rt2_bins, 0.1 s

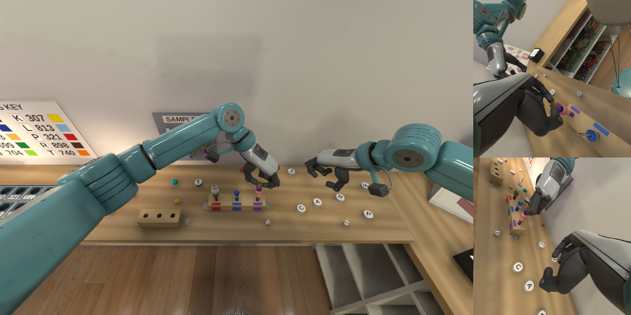R 455 -238 133, 2 -1 -100, 75 66 1, 15, tips 17 26 106, 17 68 108, 6 44 74. L 456 -69 114, 0 0 -100, 34 94 0, 5, tips 18 -32 107, 18 -59 108, 7 -45 63. Base. Head 0 45. Camera 135 0 548, 71 0 -71, 0 -100 0

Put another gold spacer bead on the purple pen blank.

0 138 141 122 126 125 138 216 128 128 128 128 128 128 128 128 128 129 130 135 126 128 132 233 128 129 128 128 128 128 128 128 128 128 128 128 128 128
